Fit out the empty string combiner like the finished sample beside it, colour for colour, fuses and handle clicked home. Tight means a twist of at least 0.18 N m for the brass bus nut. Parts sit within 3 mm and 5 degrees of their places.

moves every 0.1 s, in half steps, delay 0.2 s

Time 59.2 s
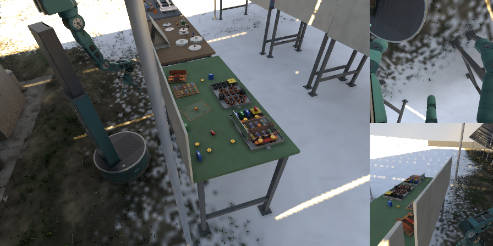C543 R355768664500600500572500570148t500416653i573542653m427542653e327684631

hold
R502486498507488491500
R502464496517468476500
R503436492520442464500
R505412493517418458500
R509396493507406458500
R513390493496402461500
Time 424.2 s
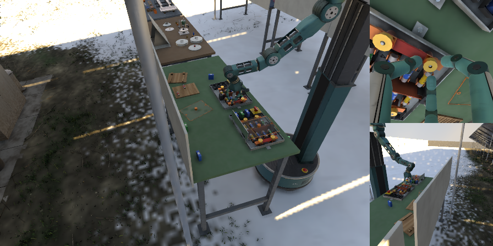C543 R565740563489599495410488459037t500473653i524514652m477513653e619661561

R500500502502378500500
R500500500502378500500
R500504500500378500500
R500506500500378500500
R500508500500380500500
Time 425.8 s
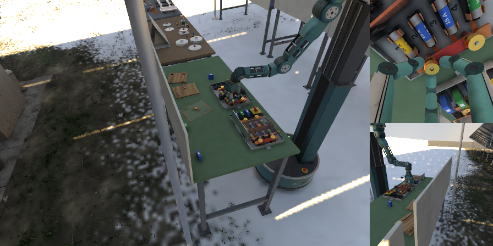C543 R565741563508599491567488427028t500479653i521512653m481511653e638675559

R500500500500518500500t500502499i497498499m502499499
R502502500500564500500t500501500i499499500
R504500500498604500500t500505498i493496497m507496497
R504500502500622498500t500511495i487492493m513493493
R502500500500624498500t500514493i484491491m516491491
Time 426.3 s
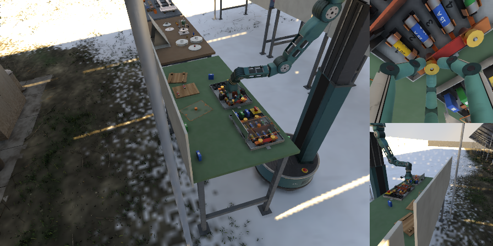C543 R565741563506599490552488416023t500480653i518510653m484509652e636674559

R502500500500622498500i486492492
R502498500500624500500
R502498498500624500500
R500498498500624500500
R500498498500624498500
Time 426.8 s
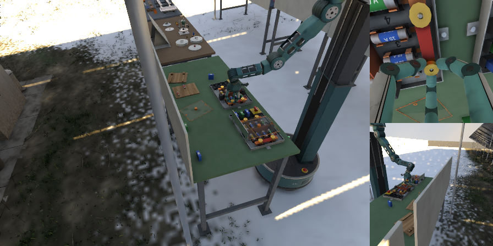C543 R565741563495599488459487410019t500482652i516509652m485509652e624666558

R500498498500624500500
R500498498500622500500
R500498498500622500500
R498498500498624500500
R498498500498624502500
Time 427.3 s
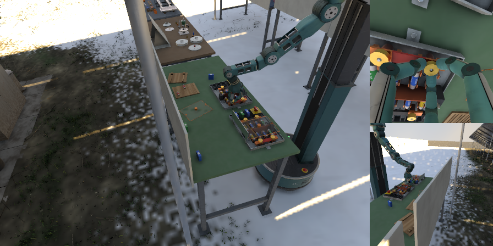C543 R566742563488599501401487507019t500482652i516509652m485509652e618660562

R498498500500624502500
R498498500500624500500
R498498500500624500500
R498498500500624500500m515490491
R498498500500624502500m515490491
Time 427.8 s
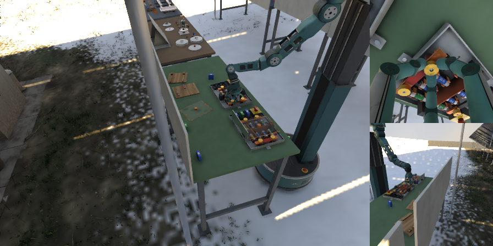C543 R565741563496599512462487592019t500482652i516509652m485509652e625666567

R498498502500622502500m515490491
R498498502500624502500m515490491
R498498502502624500500m515490492
R500498502502620500500m515490491
R500498502500604502500m515489491
